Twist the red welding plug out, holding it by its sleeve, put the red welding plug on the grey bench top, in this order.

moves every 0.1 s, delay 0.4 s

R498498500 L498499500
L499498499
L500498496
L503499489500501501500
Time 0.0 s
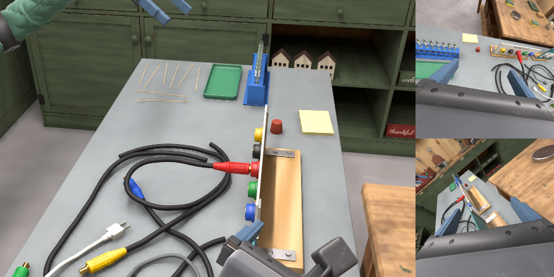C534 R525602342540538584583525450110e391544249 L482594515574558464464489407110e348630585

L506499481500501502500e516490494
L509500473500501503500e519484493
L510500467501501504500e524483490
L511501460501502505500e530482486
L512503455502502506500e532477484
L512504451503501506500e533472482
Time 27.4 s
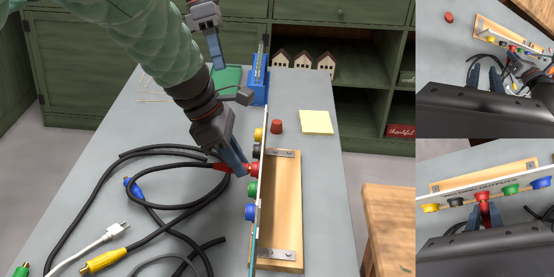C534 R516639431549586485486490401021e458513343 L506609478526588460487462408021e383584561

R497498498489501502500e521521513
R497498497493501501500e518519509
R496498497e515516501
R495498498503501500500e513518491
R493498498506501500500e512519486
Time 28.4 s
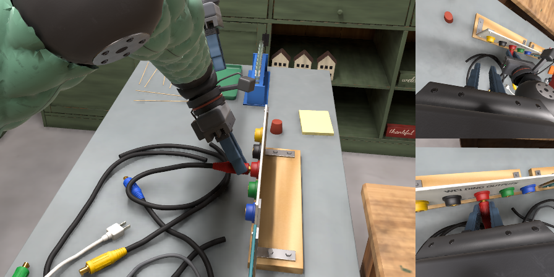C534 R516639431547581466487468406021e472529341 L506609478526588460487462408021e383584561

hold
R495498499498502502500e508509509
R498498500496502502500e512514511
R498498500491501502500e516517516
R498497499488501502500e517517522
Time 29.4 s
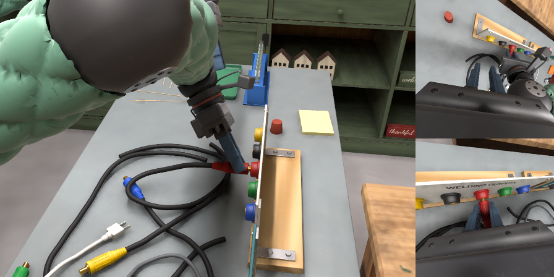C534 R515639431544576453487453413021e478536346 L505609478526588460487462408021e383584561

R494498500 L498498500
R496498501500501500500
R498498500 L498499501
hold
hold
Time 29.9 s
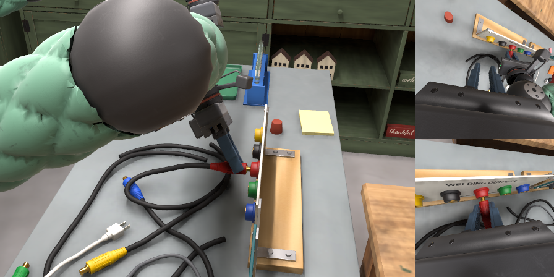C534 R514639431545577455487456411021e481542341 L505609478526588460487462408021e383584561

R496498501 L499498500
R492498501
R489498502e504504507
R488498502501500500500e504505505
R485498504505497500500e503505498
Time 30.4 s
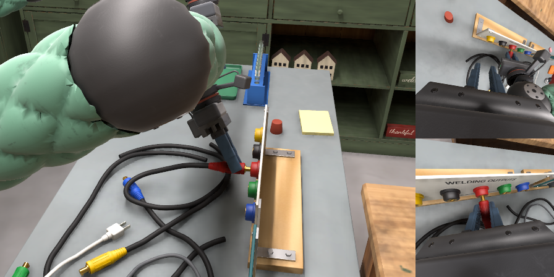C534 R513639431545577455487456411021e481542341 L506609478526588460487462408021e383584561

R482498507509494500500e502507490
R480499510512493500500e502510487 L498498499
R479501514513493500500e504512488
R481504516513492500500
R482508518514492501500 L499499501
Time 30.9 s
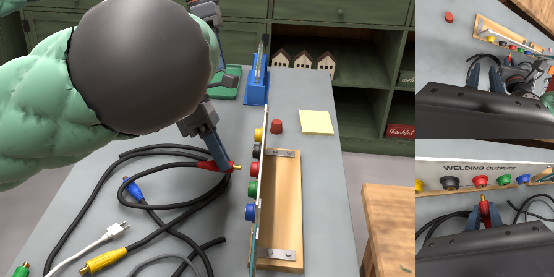C534 R506639433547580463490463408021e481543338 L506609478526588460487462408021e383584561

R485512518514492501500
R487516517514492500500
R489520513511494500500
R491522509507496500500e511520503
R495520506504498500500
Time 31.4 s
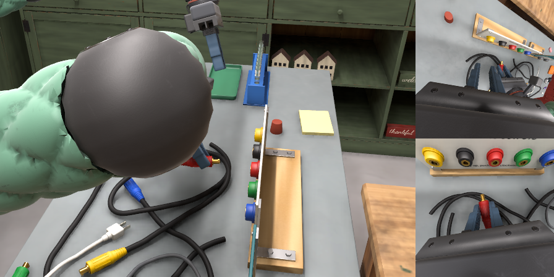C534 R497643442550586491504487401021e482549330 L506609478526588460487462408021e383584561

R497515503
R498509500
R498504500
hold
hold
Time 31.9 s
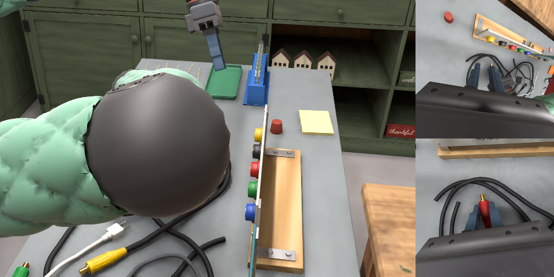C534 R494654447550586505511500401021e486556330 L506609478526588460487462408021e383584561

hold
R499500500500500499522
hold
hold
hold
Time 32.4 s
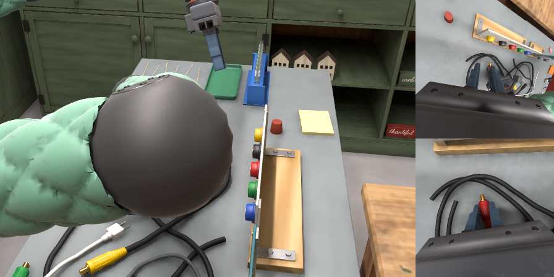C534 R493656447550586506511500401021e486556330 L505609478526588460487462408021e383584561

R499496500
R498488500
R496478500
R491467500e494491495
R486459499e492489493
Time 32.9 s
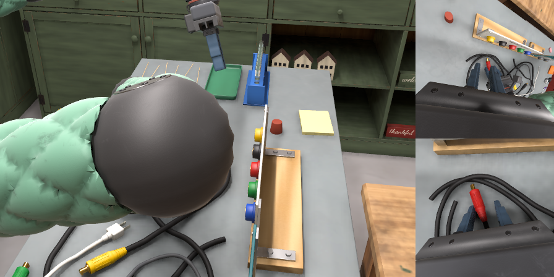C534 R494656447551586506511500401043e486556330 L506609478526588460487462408021e383584561

R482458498e491486494
R480459498e491485496
R480467498
R484476499
R491487500
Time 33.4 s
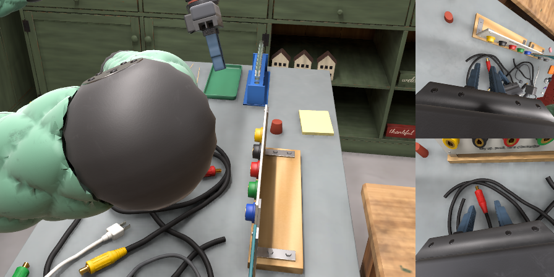C534 R488639446551586506511500401043e481549326 L505609478526588460487462408021e383584561

R496495500
hold
hold
hold
hold
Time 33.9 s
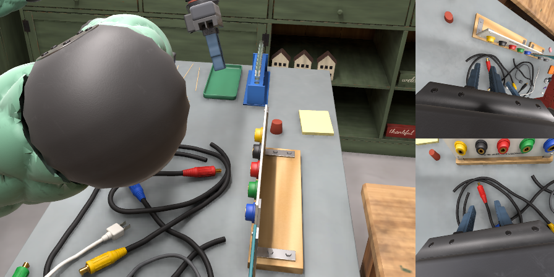C534 R482628446551586506511500401043e478544324 L506609478526588460487462408021e383584561

R498498501
R499498502
hold
hold
hold
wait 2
